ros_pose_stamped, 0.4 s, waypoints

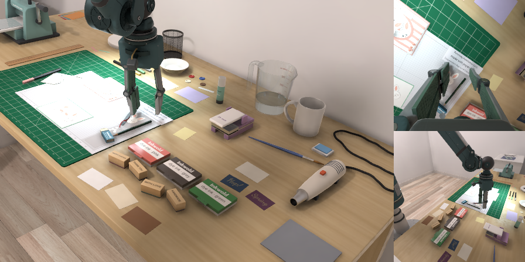R 867 -447 45, 4 -8 -100, -21 -98 7, 59. Camera -236 -551 663, 84 -4 -54, 0 -100 7
pose: {position: {x: 0.8672, y: -0.4474, z: 0.0448}, orientation: {x: 0.994, y: -0.103, z: 0.021, w: 0.036}}
gripper: {position: 0.0587}

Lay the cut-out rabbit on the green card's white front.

pose: {position: {x: 0.8669, y: -0.4477, z: 0.0304}, orientation: {x: 0.994, y: -0.103, z: 0.022, w: 0.038}}
